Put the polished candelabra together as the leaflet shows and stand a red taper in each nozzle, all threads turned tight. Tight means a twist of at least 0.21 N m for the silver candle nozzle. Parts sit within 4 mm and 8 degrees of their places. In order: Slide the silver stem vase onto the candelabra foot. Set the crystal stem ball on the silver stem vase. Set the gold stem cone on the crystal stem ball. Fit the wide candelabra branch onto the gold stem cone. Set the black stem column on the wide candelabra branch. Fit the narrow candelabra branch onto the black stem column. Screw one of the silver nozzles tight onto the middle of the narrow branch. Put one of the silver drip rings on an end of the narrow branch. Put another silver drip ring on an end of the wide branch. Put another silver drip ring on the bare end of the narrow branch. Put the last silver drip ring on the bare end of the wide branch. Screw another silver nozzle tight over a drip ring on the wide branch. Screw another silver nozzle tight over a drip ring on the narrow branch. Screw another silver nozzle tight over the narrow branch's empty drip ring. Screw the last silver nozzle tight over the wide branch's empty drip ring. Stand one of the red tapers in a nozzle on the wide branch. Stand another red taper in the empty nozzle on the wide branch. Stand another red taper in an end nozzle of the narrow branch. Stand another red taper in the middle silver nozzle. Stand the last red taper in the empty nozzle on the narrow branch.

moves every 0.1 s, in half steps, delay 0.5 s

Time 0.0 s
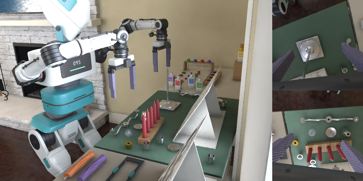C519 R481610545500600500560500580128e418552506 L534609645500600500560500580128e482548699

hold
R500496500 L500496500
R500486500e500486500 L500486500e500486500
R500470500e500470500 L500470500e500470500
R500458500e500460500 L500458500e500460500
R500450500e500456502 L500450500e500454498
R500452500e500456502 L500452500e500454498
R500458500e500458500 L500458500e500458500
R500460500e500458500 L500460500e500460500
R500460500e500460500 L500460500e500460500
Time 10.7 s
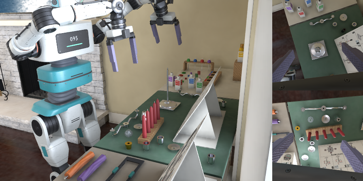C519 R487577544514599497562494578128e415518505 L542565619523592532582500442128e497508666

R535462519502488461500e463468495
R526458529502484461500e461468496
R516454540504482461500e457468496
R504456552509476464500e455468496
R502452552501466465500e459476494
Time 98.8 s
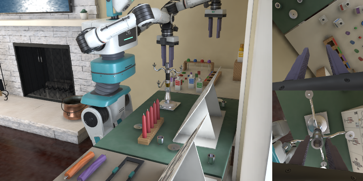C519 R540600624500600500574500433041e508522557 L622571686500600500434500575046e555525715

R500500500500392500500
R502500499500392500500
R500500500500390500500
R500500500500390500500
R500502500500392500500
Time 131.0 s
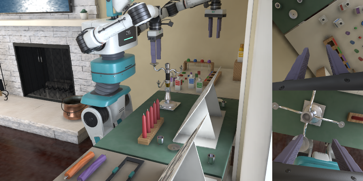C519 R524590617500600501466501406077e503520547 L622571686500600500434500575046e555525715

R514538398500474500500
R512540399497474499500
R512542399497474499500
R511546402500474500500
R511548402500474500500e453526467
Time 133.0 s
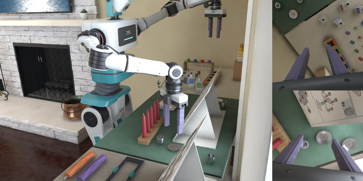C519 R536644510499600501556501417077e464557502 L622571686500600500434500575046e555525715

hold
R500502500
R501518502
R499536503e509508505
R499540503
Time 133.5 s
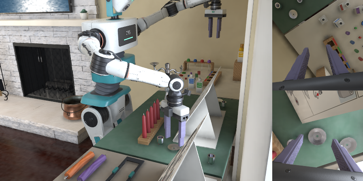C519 R536653505499600500557501418077e466561503 L622571686500600500434500575046e555525715

R503532501499500498500
R500520500
hold
R500500500
R502500499500500500473
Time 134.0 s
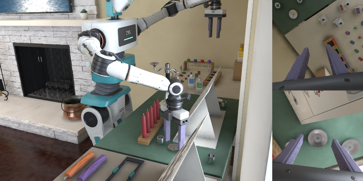C519 R536658505499600500556501417077e467563503 L622571686500600500434500575046e555525715

hold
hold
hold
hold
hold
hold
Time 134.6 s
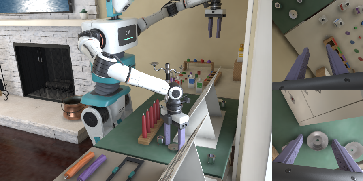C519 R536662505500600500556500417077e467565504 L622571686500600500434500575046e555525715

R500500500500500500493
R500500500500500500504
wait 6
R500474500
R501448502
R498422505
R497408512
R494404529
R488410545
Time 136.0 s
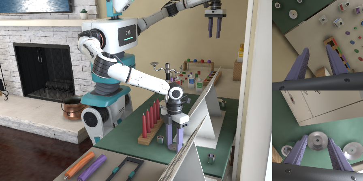C519 R536662505500600500556500417054e467565504 L622571686500600500434500575046e555525715

R485424562
R484438578
R482450588
R480458593e511478504
R480464598e522476509
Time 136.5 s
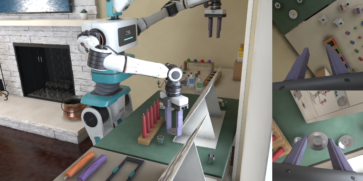C519 R536641509500600500556500417054e463556501 L622571686500600500434500575046e555525715

R480468598
R477472597
R480470598
R479472601
R480472598
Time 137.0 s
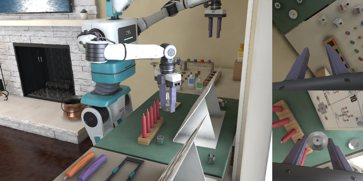C519 R531624530500600499556499417054e462549501 L622571686500600500434500575046e555524715

R480472598
R480472598
R480472598e556470544
R481474591
R486482573
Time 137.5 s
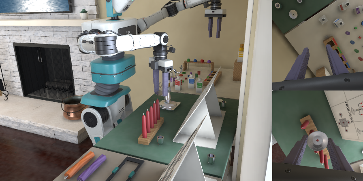C519 R525615558500600499556499417054e472544505 L622571686500600500434500575046e555525715

R489490552
R494496525
R499500507
hold
hold
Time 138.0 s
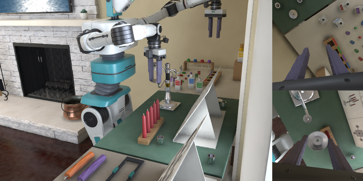C519 R520607584500600499556499417054e488537517 L622571686500600500434500575046e555525715

hold
R504502503
R507502506
R507504506
R507504506
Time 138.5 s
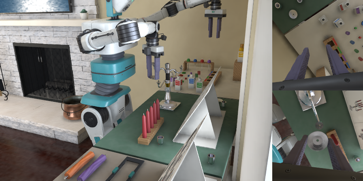C519 R518606591500600500556500417054e492535521 L622571686500600500434500575046e555525715

R509504505
R510504506
R510504506
R509504505
R507504506
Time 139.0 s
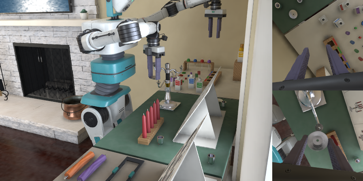C519 R519607593499600500556500417054e493536522 L622571686500600500434500575046e555525715

R507504506
R507504506
R508502507
R510502506
R509504505
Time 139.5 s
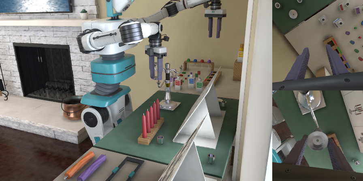C519 R522608594499600500556500417054e495536524 L622571686500600500434500575046e555525715

R507506506
R507506506
R504506503
R502508499
R500510500
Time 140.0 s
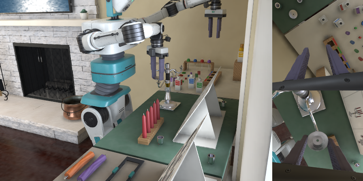C519 R524609596499600500556500417054e497537526 L622571686500600500434500575046e555525715

R500512500
R500512500
R500510500
hold
hold
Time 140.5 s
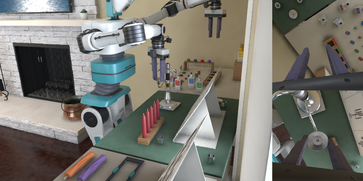C519 R525611596500600500556500417054e498538527 L622571686500600500434500575046e555525715

hold
R500500500500500500515
hold
hold
hold
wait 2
